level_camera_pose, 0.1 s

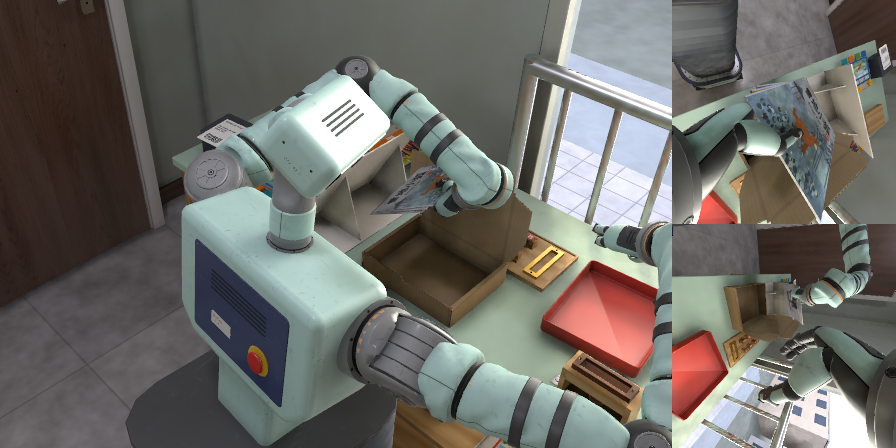R 462 785 890, 44 71 55, -78 0 63, 57, tips 13 5 105, 18 74 106, 3 75 105. L 216 859 1155, 15 26 95, 47 -87 17, 0, tips 33 -43 99, 17 -44 106, 4 -31 98. Base. Camera 1139, 0 63 77, 100 0 0
R616696473544571555422500563057t500500500i500500500m500500500 L554715539515526595547413517000t500500500i500500500m500500500 B500500500

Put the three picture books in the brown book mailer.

L555722539515531594551416519000t488471480i498530481
